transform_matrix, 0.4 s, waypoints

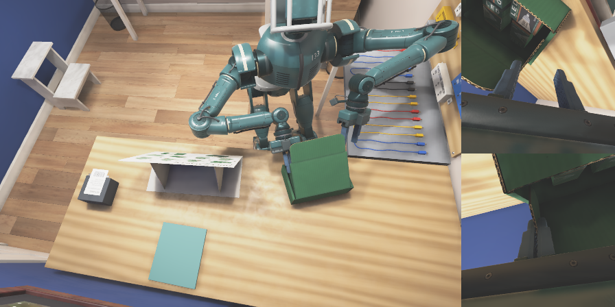R 505 -137 128, 90 -2 -43, 5 100 7, 2. L 461 94 173, 60 -19 -77, -18 91 -36, 50. Base. Camera 799 -327 1035, -42 -2 -91, 19 97 -11
right matrix: -0.426 0.055 0.903 0.505 0.085 0.996 -0.020 -0.137 -0.901 0.068 -0.429 0.128; gripper: 0.002
left matrix: -0.777 -0.180 0.603 0.461 -0.358 0.914 -0.188 0.094 -0.518 -0.362 -0.775 0.173; gripper: 0.050
base: 0.000 0.000 0.000

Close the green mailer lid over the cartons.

right matrix: -0.444 0.052 0.894 0.504 0.087 0.996 -0.015 -0.137 -0.892 0.071 -0.447 0.124; gripper: 0.000
left matrix: -0.752 -0.544 0.371 0.457 -0.656 0.571 -0.494 0.118 0.057 -0.615 -0.787 0.185
